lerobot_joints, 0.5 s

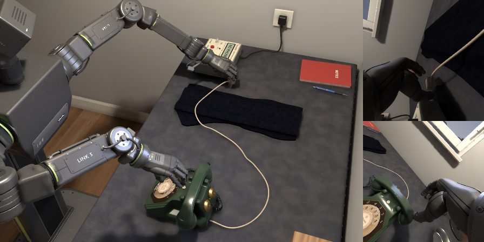R joints 119 36 -115 113 60 -53 76, 560 -65 224, 20 5 -98, 94 27 21, 46, tips 13 10 105, 18 68 105, 3 68 106, -10 69 102, -23 68 94. L joints -54 109 9 72 -129 -10 -150, 536 625 53, 33 38 -86, -92 32 -21, 50, tips 13 -10 104, 17 -71 105, 4 -73 106, -11 -68 102, -23 -69 92. Torso joints 604. Camera 846 -674 1099, -27 66 -70, 94 34 -4
{"right_j1.pos": 119.4, "right_j2.pos": 36.1, "right_j3.pos": -115.2, "right_j4.pos": 112.7, "right_j5.pos": 60.3, "right_j6.pos": -52.5, "right_j7.pos": 75.7, "right_grip.pos": 57, "right_thumb_x.pos": 12.9, "right_thumb_y.pos": 9.7, "right_thumb_z.pos": 104.5, "right_index_x.pos": 17.7, "right_index_y.pos": 68.4, "right_index_z.pos": 105.5, "right_middle_x.pos": 3.3, "right_middle_y.pos": 68.2, "right_middle_z.pos": 105.6, "right_ring_x.pos": -10.3, "right_ring_y.pos": 69.0, "right_ring_z.pos": 102.4, "right_little_x.pos": -22.7, "right_little_y.pos": 67.7, "right_little_z.pos": 93.5, "left_j1.pos": -53.8, "left_j2.pos": 108.5, "left_j3.pos": 8.9, "left_j4.pos": 71.6, "left_j5.pos": -129.3, "left_j6.pos": -9.9, "left_j7.pos": -150.1, "left_grip.pos": 62, "left_thumb_x.pos": 12.5, "left_thumb_y.pos": -9.7, "left_thumb_z.pos": 104.2, "left_index_x.pos": 17.5, "left_index_y.pos": -70.9, "left_index_z.pos": 105.4, "left_middle_x.pos": 3.9, "left_middle_y.pos": -73.4, "left_middle_z.pos": 105.5, "left_ring_x.pos": -10.8, "left_ring_y.pos": -67.9, "left_ring_z.pos": 102.4, "left_little_x.pos": -23.4, "left_little_y.pos": -68.7, "left_little_z.pos": 91.9, "t1.pos": 603.9}

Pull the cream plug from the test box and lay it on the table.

{"right_j1.pos": 119.4, "right_j2.pos": 36.0, "right_j3.pos": -115.2, "right_j4.pos": 112.6, "right_j5.pos": 60.3, "right_j6.pos": -52.5, "right_j7.pos": 75.6, "right_grip.pos": 57, "right_thumb_x.pos": 13.0, "right_thumb_y.pos": 9.7, "right_thumb_z.pos": 104.5, "right_index_x.pos": 17.7, "right_index_y.pos": 68.5, "right_index_z.pos": 105.5, "right_middle_x.pos": 3.4, "right_middle_y.pos": 67.9, "right_middle_z.pos": 105.6, "right_ring_x.pos": -10.3, "right_ring_y.pos": 69.1, "right_ring_z.pos": 102.4, "right_little_x.pos": -23.2, "right_little_y.pos": 71.1, "right_little_z.pos": 91.4, "left_j1.pos": -8.8, "left_j2.pos": 118.5, "left_j3.pos": -31.9, "left_j4.pos": 91.2, "left_j5.pos": -129.2, "left_j6.pos": -8.4, "left_j7.pos": -144.8, "left_grip.pos": 63, "left_thumb_x.pos": 12.6, "left_thumb_y.pos": -7.2, "left_thumb_z.pos": 104.1, "left_index_x.pos": 17.4, "left_index_y.pos": -70.4, "left_index_z.pos": 105.7, "left_middle_x.pos": 2.9, "left_middle_y.pos": -71.5, "left_middle_z.pos": 104.5, "left_ring_x.pos": -10.8, "left_ring_y.pos": -71.5, "left_ring_z.pos": 102.3, "left_little_x.pos": -23.4, "left_little_y.pos": -72.7, "left_little_z.pos": 91.9, "t1.pos": 603.9}
